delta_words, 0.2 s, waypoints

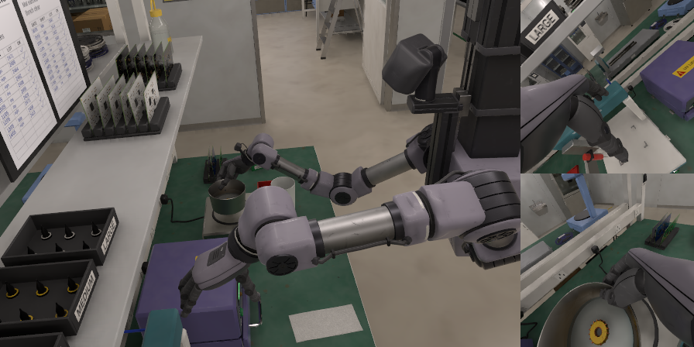R -221 865 1316, -52 67 -52, -53 22 82, 0, tips 14 41 124, 21 52 124, 5 53 125, -11 51 122, -29 50 110. L -121 601 549, 0 100 0, 100 0 -8, 96, tips 15 12 123, 26 -105 124, 5 -106 125, -16 -106 122, -40 -102 103. Base. Camera 1083, -5 53 85, 100 9 0

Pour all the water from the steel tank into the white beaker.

R right 19 up 2 away 21 tipaway 1 ccw 2 tipright 1t507532483i499484492m500490495r501492496l501500500 L right 0 B500500500
